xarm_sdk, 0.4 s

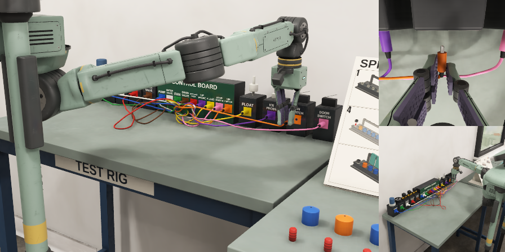R 812 -282 64, 6 2 -100, 12 -99 -1, 12. Base. Camera -339 -953 394, 72 65 -26, 67 -74 1
arm.set_servo_cartesian([811.7, -282.4, 64.4, -179.5, -3.8, 7.0])
arm.set_gripper_position(82)
base.move(0.0, 0.0, 0.0)

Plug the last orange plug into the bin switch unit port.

arm.set_servo_cartesian([794.4, -273.7, 58.7, -180.0, -3.8, 7.7])
arm.set_gripper_position(48)
